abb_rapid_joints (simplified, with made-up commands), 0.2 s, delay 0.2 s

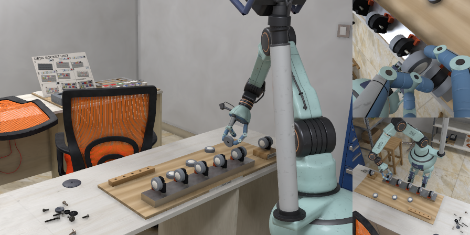R joints 33 29 100 38 70 33, 402 -125 147, 0 60 -80, 1 -80 -60, 43, tips 0 24 114, 30 13 149, -30 12 149. Torso joints 214. Base. Camera -651 1129 748, 71 -64 -30, -67 -75 2
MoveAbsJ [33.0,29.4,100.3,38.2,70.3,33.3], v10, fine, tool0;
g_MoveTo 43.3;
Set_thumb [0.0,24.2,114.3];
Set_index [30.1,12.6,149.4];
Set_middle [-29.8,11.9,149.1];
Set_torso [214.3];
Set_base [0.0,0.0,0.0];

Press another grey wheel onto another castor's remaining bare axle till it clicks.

MoveAbsJ [35.3,37.5,102.2,46.5,77.6,22.7], v200, fine, tool0;
g_MoveTo 28.2;
Set_index [14.8,9.0,145.5];
Set_middle [-15.3,9.5,145.7];
Set_base [-0.1,0.0,0.0];
